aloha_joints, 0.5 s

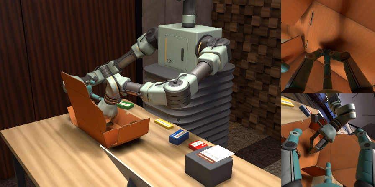R joints 39 39 -39 84 -66 79 140, 505 -99 128, -2 100 -4, 90 4 44, 142, tips 0 -82 146, 71 41 146, -71 42 146. L joints 74 20 -87 96 95 -79 64, 517 -28 16, 14 -36 -92, -81 50 -32, 0, tips 0 2 145, 4 -7 147, -6 -6 145. Torso joints 296. Base. Camera 1166 1147 657, -56 -76 -34, -80 60 -1
[1.296, 0.357, -1.510, 1.667, 1.654, -1.380, 1.113, 0.00, 0.000, 0.002, 0.145, 0.004, -0.007, 0.147, -0.006, -0.006, 0.145, 0.683, 0.677, -0.682, 1.462, -1.160, 1.373, 2.446, 1.00, 0.000, -0.082, 0.146, 0.071, 0.041, 0.146, -0.071, 0.042, 0.146, 0.296, 0.000, 0.000, 0.000]

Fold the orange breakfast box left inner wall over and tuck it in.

[1.284, 0.350, -1.514, 1.650, 1.648, -1.374, 1.101, 0.29, 0.000, -0.022, 0.127, -0.029, 0.016, 0.114, 0.025, 0.014, 0.117, 0.657, 0.680, -0.675, 1.472, -1.162, 1.369, 2.383, 1.00, 0.000, -0.081, 0.146, 0.070, 0.041, 0.147, -0.073, 0.040, 0.146, 0.296, 0.000, 0.000, 0.000]
